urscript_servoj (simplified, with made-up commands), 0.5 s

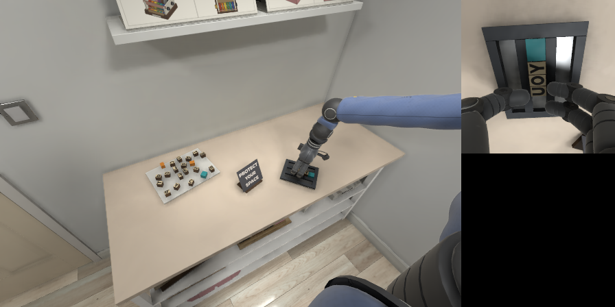R joints 85 72 -110 100 -57 -2 -15, 667 -564 31, 10 12 -99, -66 75 2, 24, tips 0 -24 158, 15 22 160, -15 22 160. Torso joints 792. Camera 133 -36 811, 67 -23 -70, -32 -95 0
servoj([1.4811, 1.2614, -1.9175, 1.7399, -1.0009, -0.0419, -0.2702])
rq_move(215)
set_thumb([0.000, -0.024, 0.158])
set_index([0.015, 0.022, 0.160])
set_middle([-0.015, 0.022, 0.160])
set_torso([0.792])

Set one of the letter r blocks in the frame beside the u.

servoj([1.5578, 1.2747, -1.9264, 1.7786, -1.0615, -0.0281, -0.2229])
rq_move(216)
set_thumb([0.000, -0.025, 0.158])
set_torso([0.791])
